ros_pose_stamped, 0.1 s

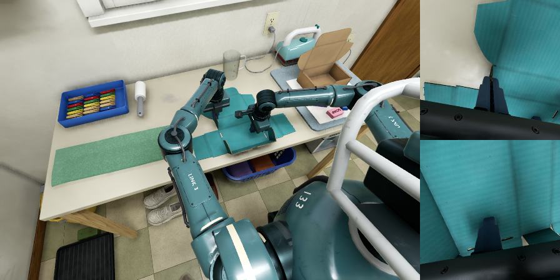R 494 -62 15, 14 0 -99, 99 0 14, 0. L 591 80 47, 1 -1 -100, -1 -100 1, 3. Base. Camera 74 258 705, 52 -15 -84, -31 -95 -2
right_pose: {position: {x: 0.4936, y: -0.0615, z: 0.0148}, orientation: {x: 0.704, y: 0.707, z: 0.049, w: 0.052}}
right_gripper: {position: 0.0000}
left_pose: {position: {x: 0.5911, y: 0.0805, z: 0.0465}, orientation: {x: 1.000, y: -0.004, z: 0.004, w: 0.004}}
left_gripper: {position: 0.0026}
base: {forward: 0.0000, left: 0.0000, turn_left: 0.000}

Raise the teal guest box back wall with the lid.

right_pose: {position: {x: 0.4937, y: -0.0616, z: -0.0011}, orientation: {x: 0.705, y: 0.706, z: 0.046, w: 0.050}}
left_pose: {position: {x: 0.5844, y: 0.0815, z: 0.0509}, orientation: {x: 0.999, y: -0.004, z: 0.052, w: -0.001}}
left_gripper: {position: 0.0046}
base: {forward: 0.0000, left: 0.0001, turn_left: 0.000}
